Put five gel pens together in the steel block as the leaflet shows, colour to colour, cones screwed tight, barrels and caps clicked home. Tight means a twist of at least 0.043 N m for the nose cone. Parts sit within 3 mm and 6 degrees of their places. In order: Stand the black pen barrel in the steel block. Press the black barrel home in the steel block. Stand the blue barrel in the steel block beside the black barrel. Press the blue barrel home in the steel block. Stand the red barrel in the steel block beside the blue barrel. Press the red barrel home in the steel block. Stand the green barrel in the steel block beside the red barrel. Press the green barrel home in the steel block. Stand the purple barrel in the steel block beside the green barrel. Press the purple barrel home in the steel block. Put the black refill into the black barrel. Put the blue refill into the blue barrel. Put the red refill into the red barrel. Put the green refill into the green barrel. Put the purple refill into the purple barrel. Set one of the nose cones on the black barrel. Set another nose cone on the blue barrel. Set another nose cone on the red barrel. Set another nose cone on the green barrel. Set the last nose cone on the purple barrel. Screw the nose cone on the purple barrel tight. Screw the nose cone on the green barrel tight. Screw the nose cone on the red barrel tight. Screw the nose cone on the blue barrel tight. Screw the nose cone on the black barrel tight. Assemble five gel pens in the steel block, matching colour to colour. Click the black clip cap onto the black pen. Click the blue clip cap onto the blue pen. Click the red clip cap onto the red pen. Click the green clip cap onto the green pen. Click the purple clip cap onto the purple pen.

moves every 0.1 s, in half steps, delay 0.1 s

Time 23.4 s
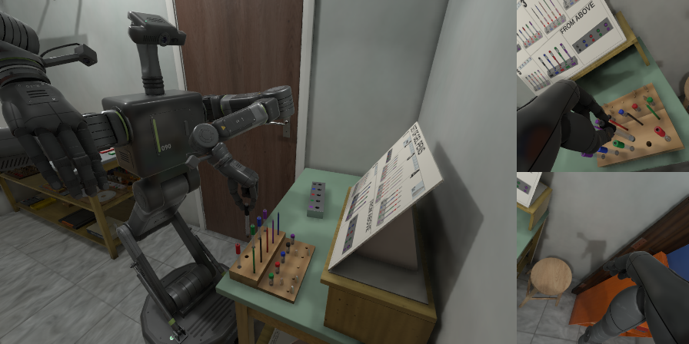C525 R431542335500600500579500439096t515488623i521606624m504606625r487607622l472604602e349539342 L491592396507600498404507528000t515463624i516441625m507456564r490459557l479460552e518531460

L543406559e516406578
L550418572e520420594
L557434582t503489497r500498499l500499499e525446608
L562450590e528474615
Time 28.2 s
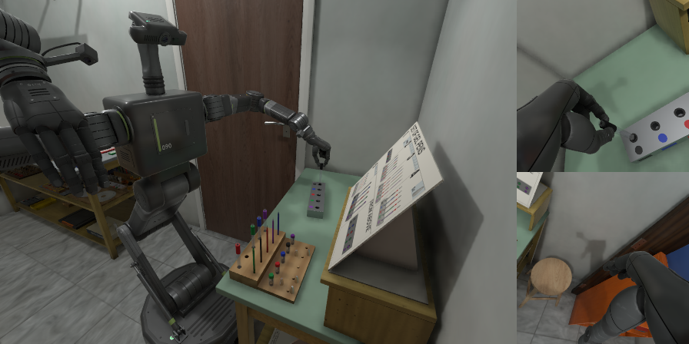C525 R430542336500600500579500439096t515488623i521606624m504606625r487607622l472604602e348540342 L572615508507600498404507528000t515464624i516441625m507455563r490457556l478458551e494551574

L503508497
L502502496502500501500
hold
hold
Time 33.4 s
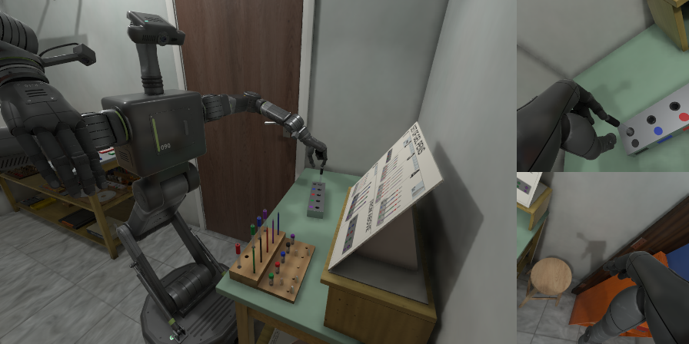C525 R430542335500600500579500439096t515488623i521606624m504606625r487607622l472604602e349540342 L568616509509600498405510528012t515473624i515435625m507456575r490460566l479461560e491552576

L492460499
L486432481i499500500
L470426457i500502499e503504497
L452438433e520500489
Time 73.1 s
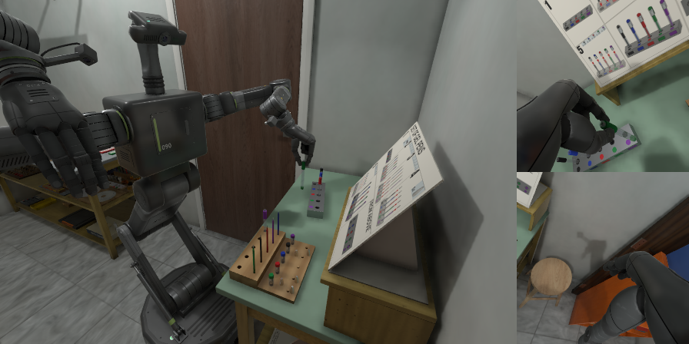C525 R431542335500600500579500439096t515488623i521606624m504606625r487607622l472604602e348539342 L542588452507600498404507528001t516465624i516443626m507455563r490457556l478458551e526535536

L583536582
L576540574
L564544565
L545544544
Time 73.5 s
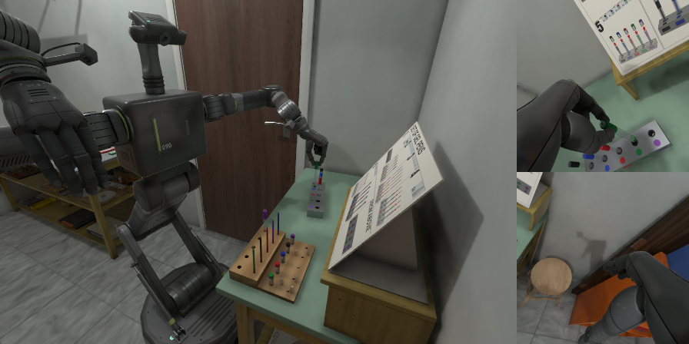C525 R431542335500600500579500439096t515488623i521606624m504606625r487607622l472604602e348539342 L557596467506600498404507528001t516465624i516443626m507455563r490457556l478458551e517542552

L521540522
L507530505
hold
hold
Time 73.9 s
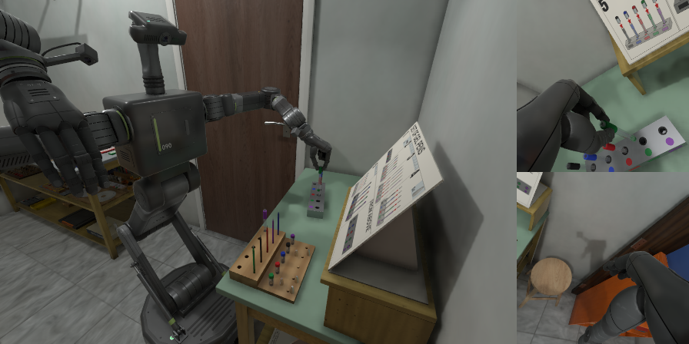C525 R431542335500600500579500439096t515488623i521606624m504606625r487607622l472604602e348539342 L561603472507600498404507528001t516465624i516443626m507455563r490457556l478458551e515545556

hold
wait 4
L500500496
hold
hold
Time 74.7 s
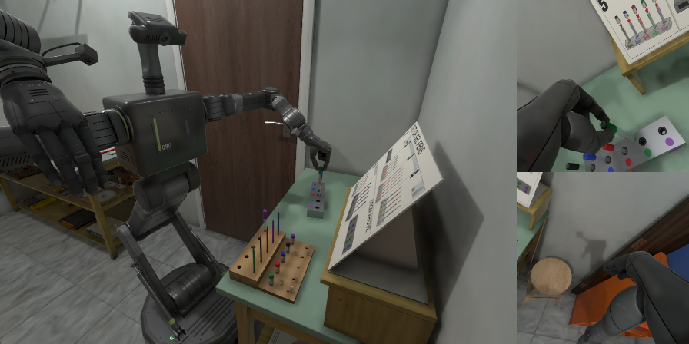C525 R431542335500600500579500439096t515488623i521606624m504606625r487607622l472604602e348539342 L561603471507600498404507528001t516465624i516443626m507455563r490457556l478458551e515545556

L500498500
hold
hold
L500522500e505494498
L503544499
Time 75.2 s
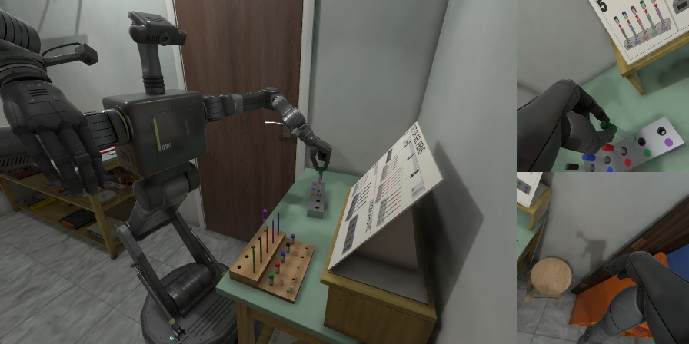C525 R431542335500600500579500439096t515488623i521606624m504606625r487607622l472604602e348539342 L561603471507600498404507528001t516465624i516443626m507455563r490457556l478458551e515545555

L503552499
L502542501
L500528500
L500516500
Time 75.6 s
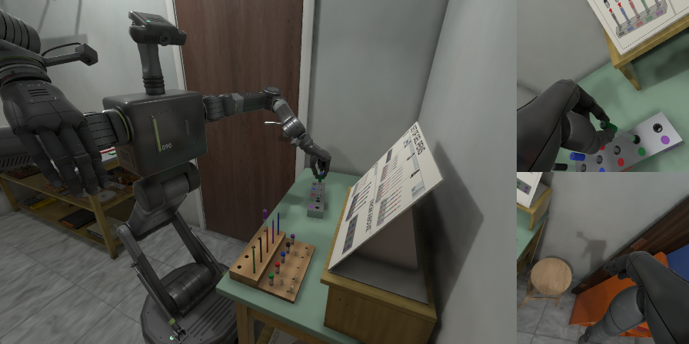C525 R431542335500600500579500439096t515488623i521606624m504606625r487607622l472604602e348539342 L562613471507600498404507528001t516465624i516443626m507455563r490457556l478458551e516546553

L498512499
L500510500
L502512501499500502500
L502512501
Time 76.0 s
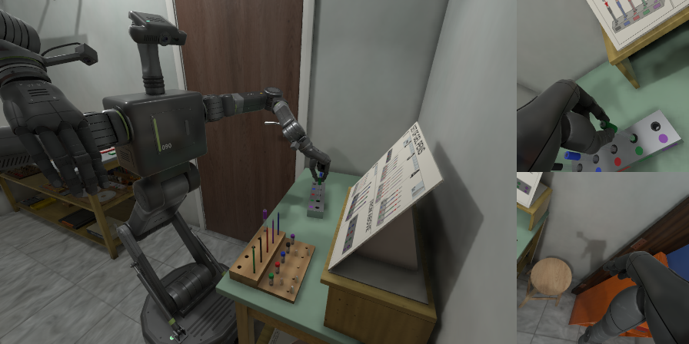C525 R431542335500600500579500439096t515488623i521606624m504606625r487607622l472604602e348539342 L562615471507600498404507528001t516465624i516443626m507455563r490457556l478458551e517546553

L502508501499500502500
hold
hold
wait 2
Lt501494498i501506498
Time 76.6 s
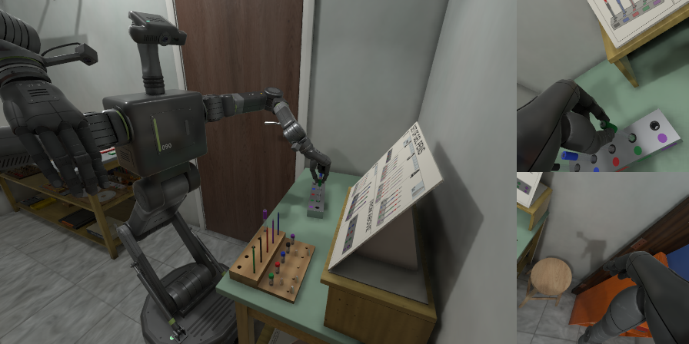C525 R431542335500600500579500439096t515488623i521606624m504606625r487607622l472604602e348539342 L562617471506600498404506528002t515465624i516442626m507455563r490457556l478458551e517546553

Lt500499500i500501500
Lt500501500i500499500
Lt500501500i500498500
Lt500502500i500498500
Lt500503500i499497500
Lt500507500i499492500m500501504r500502504l500501503
Lt500505499i499494499
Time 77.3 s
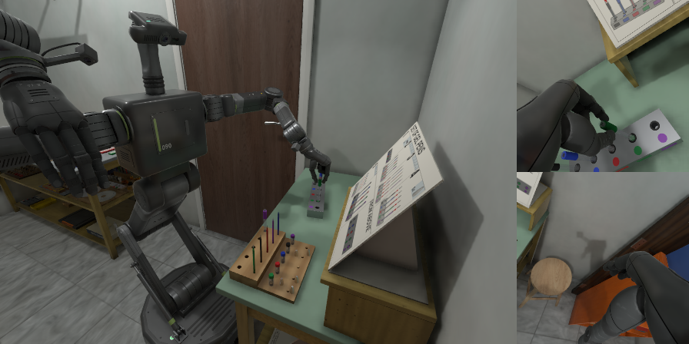C525 R431542335500600500579500439096t515488623i521606624m504606625r487607622l472604602e348539342 L562617471506600498404506528007t515469625i515439626m507455563r490457556l478458551e517546553

Lm499501508r500502507l501502506
Lt500501500m499500505l500501503
Lm499499504r500500504l500500503
Lm500500502r500500502l500500502
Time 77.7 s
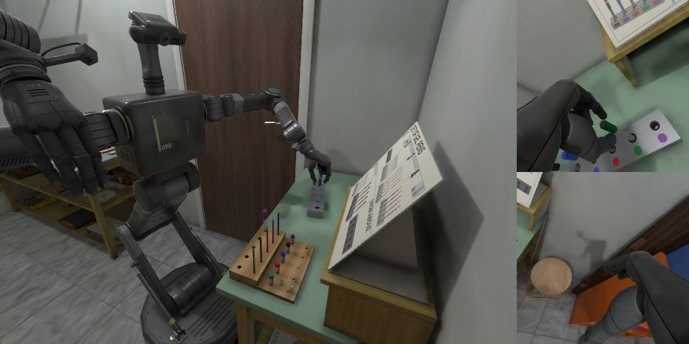C525 R431542335500600500579500439096t515488623i521606624m504606625r487607622l472604602e348539342 L562617471506600498404506528013t515473624i515433625m506456570r490460563l478460556e517546553

L500490500m500500502r500500502
L500476500i500501500m500500502r500500502
L498464499m500500502l501500501
L496456500m500500502
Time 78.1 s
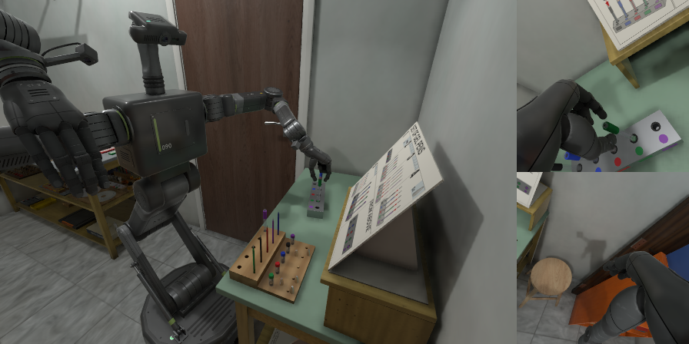C525 R431542335500600500579500439096t515488623i521606624m504606625r487607622l472604602e348539342 L562614471506600498404506528014t515473624i515433625m506456572r490460565l478460558e517546553

L488462504
L473478508m500500501l500501501
L471496508
L483504504
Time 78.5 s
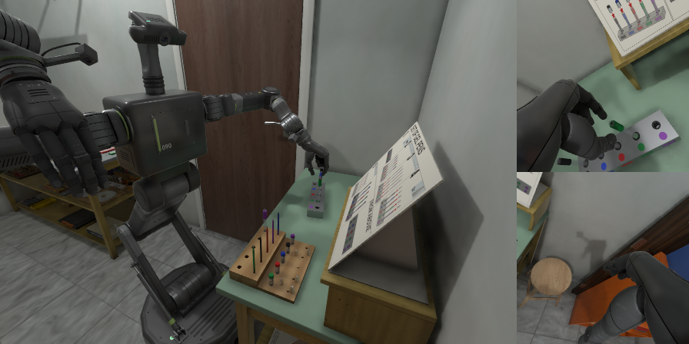C525 R431542335500600500579500439096t515488623i521606624m504606625r487607622l472604602e348539342 L558608472506600498404506528013t515473624i515434625m506456574r490459566l479461559e515545556

hold
L500502500
hold
hold
hold
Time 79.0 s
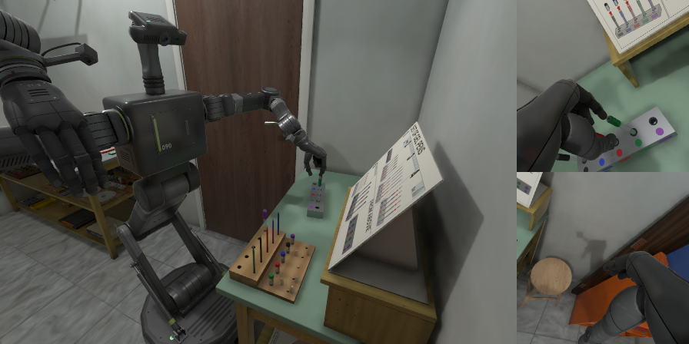C525 R431542335500600500579500439096t515488623i521606624m504606625r487607622l472604602e348539342 L557609472506600498404506528013t515473624i515434625m506456574r490459566l478461560e514546557

hold
L502508501
L504516502
L502520501
L500518500
L498522499
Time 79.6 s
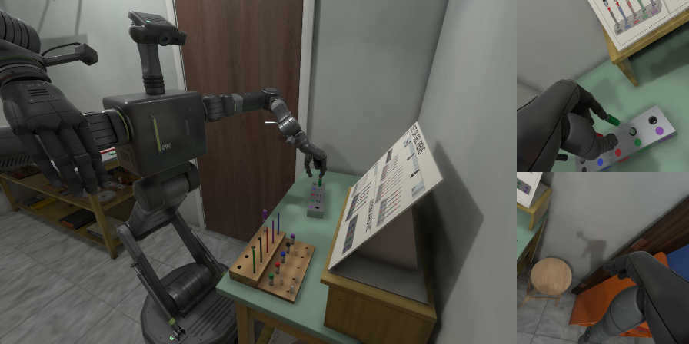C525 R431542335500600500579500439096t515488623i521606624m504606625r487607622l472604602e348539342 L557611472506600498404506528013t515473624i515434625m506456574r490459566l478461560e514546556

L497530501
L499532502
L498534506
L497538507i500498501
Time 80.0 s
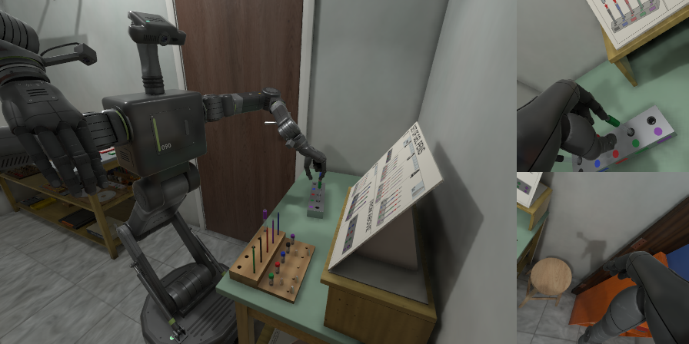C525 R430542335500600500579500439096t515488623i521606624m504606625r487607622l472604602e348539342 L557614472508600497404508528012t515473624i515435625m506456574r490459566l478461560e515547556

L498536506
hold
L498528506
L498528506i500497502
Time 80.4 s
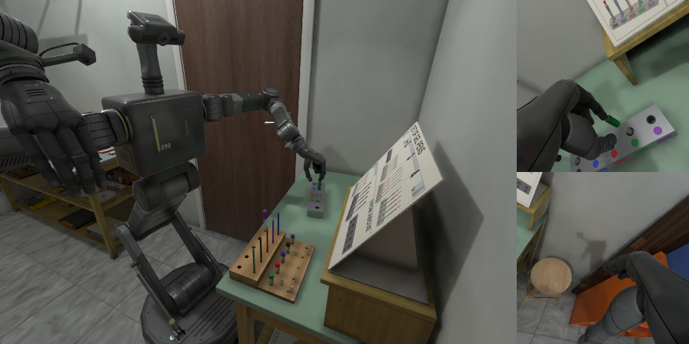C525 R430542335500600500579500439096t515488623i521606624m504606625r487607622l472604602e348539342 L557616472509600497404509528012t515473625i515435625m506456574r490459566l478461560e515547556

hold
hold
L498502506i500497501
L496476505
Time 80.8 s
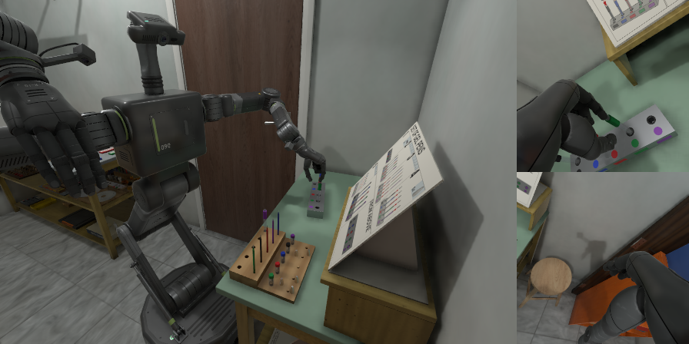C525 R430542335500600500579500439096t515488623i521606624m504606625r487607622l472604602e348539342 L557615473508600497404509528014t515473625i515433626m506456574r490459566l478461560e515547556

L490450494
L476434479i500501500
L454440460i500502499e520478473
L437452442e533474455
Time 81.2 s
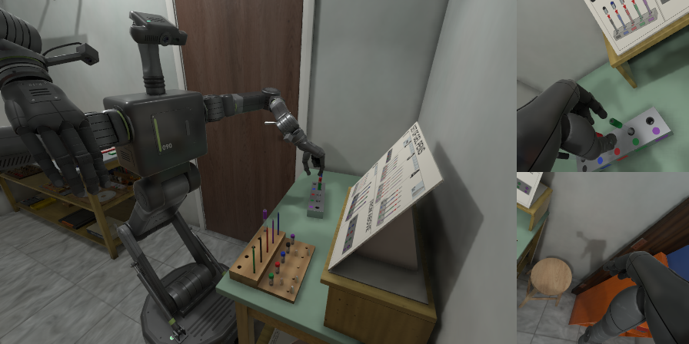C525 R431542336500600500579500439096t515488623i521606624m504606625r487607622l472604602e348539342 L554606470506600497404506528014t515473624i515432626m506456574r490459566l478461560e514546556

L427468431e543472438
L423482430
L424490428
L424496428
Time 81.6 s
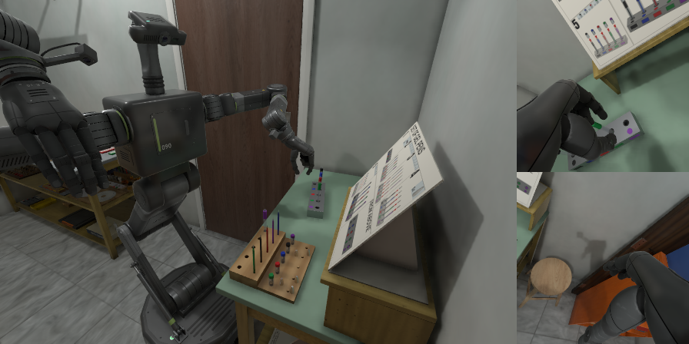C525 R430542335500600500579500439096t515488623i521606624m504606625r487607622l472604602e348539342 L539600457506600498404506528013t515473624i515434625m506456574r490459566l478461560e522541545

L421500429500500500500
L421504429e534486375
L421508429
L423510430
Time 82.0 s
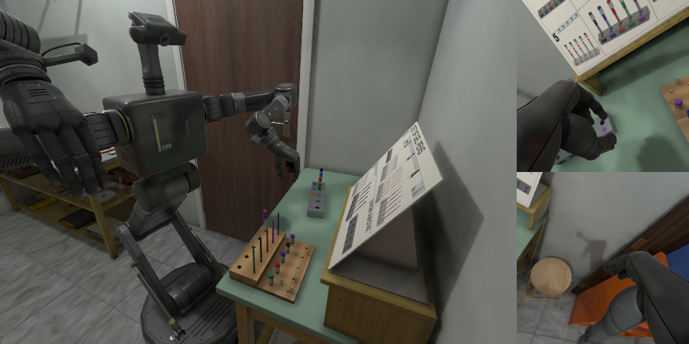C525 R431542335500600500579500439096t515488623i521606624m504606625r487607622l472604602e348539342 L524601442506600498404507528013t515473624i515434625m506456574r490459566l478461560e530539524

L423514430500500500500
L426520433e495514368
L433528442e487516383
L445532454
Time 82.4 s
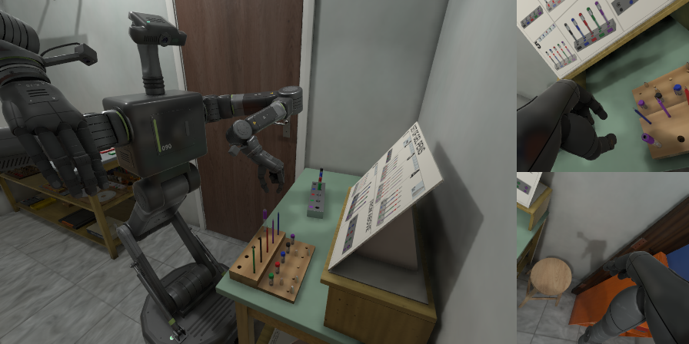C525 R431542335500600500579500439096t515488623i521606624m504606625r487607622l472604602e348539342 L509604428507600498404507528013t515473624i515434625m506456574r490459566l478461560e532540497

L469536475
L490532492
L501522503
hold
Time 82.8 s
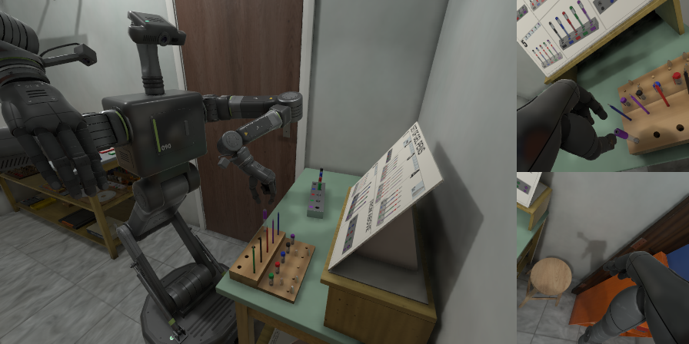C525 R431542335500600500579500439096t515488623i521606624m504606625r487607622l472604602e348539342 L503612423506600498404507528013t515473624i515434625m506456574r490459566l478461560e530545485

hold
hold
L500498500
hold
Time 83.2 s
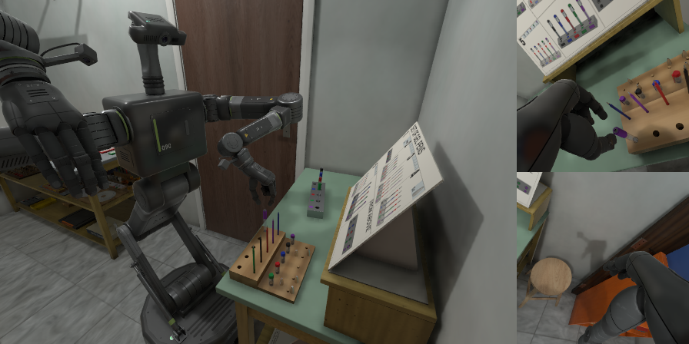C525 R430542335500600500579500439096t515488623i521606624m504606625r487607622l472604602e348539342 L503612423506600498404507528013t515473624i515434625m506456574r490459566l478461560e530545485

hold
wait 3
L500498504
L502498505
hold
